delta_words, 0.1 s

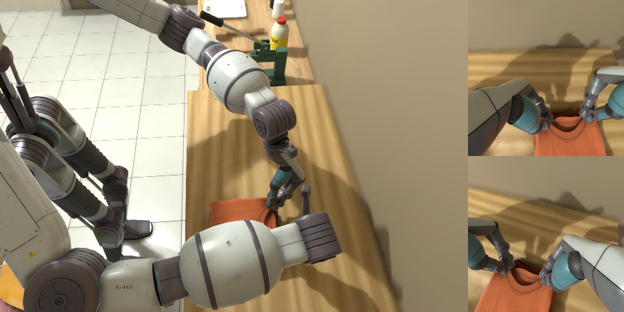R 127 846 368, -56 76 33, 81 59 4, 0, tips 18 51 153, 29 59 154, 6 64 155. L 111 846 477, -39 76 -52, -78 -57 -25, 0, tips 18 -51 153, 31 -60 154, 6 -65 155. Base. Camera 922, 0 80 60, 100 0 0

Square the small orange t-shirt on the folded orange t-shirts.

R down 1 open 6t504490500i501515501m500511499 L right 1 down 1 open 6t503510500i499486500m500490499
